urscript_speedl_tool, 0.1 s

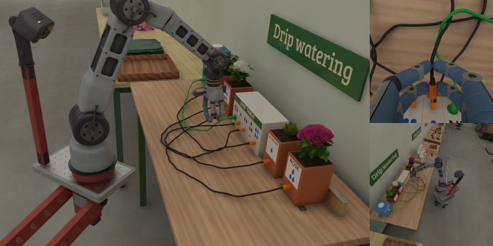R 140 680 1325, 6 100 4, -40 -1 92, 0, tips 18 -6 147, 18 10 147, -18 13 146, -18 -11 145. Base. Camera 777, 2 47 88, 100 -4 0

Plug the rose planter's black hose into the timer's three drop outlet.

speedl(in_tool([-0.038, -0.091, 0.003, 0.04, -0.03, 0.32]), a=5)
rq_move(255)
set_thumb([0.000, 0.000, 0.000])
set_index([0.000, 0.000, 0.000])
set_middle([0.000, 0.000, 0.000])
set_ring([0.000, 0.000, 0.000])
set_base([0.000, 0.000, 0.00])
